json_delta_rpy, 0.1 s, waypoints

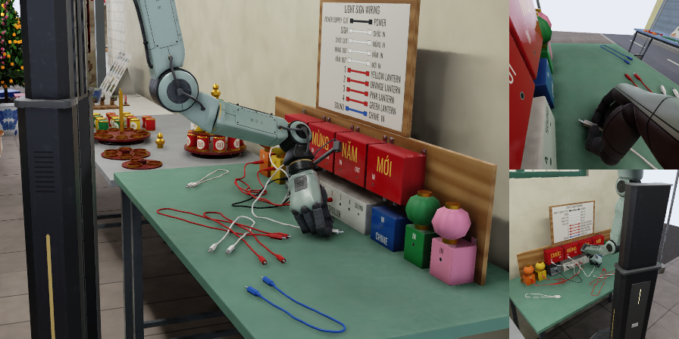R 522 13 -1, 44 0 -90, -29 -95 -14, 0, tips 22 42 129, 26 66 130, 8 52 81, -13 49 72. Base. Camera 313 -1598 546, 1 97 -23, 100 -1 2

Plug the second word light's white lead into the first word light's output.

{"arm": {"position": {"x": -5.0, "y": 0.1, "z": 10.0}, "thumb": {"thumb_x": 3.3, "thumb_y": 20.0, "thumb_z": -12.1}, "index": {"index_x": 2.7, "index_y": -18.0, "index_z": -11.9}, "middle": {"middle_x": 0.0, "middle_y": 0.0, "middle_z": -4.0}, "ring": {"ring_x": 0.0, "ring_y": 0.7, "ring_z": -2.1}}}
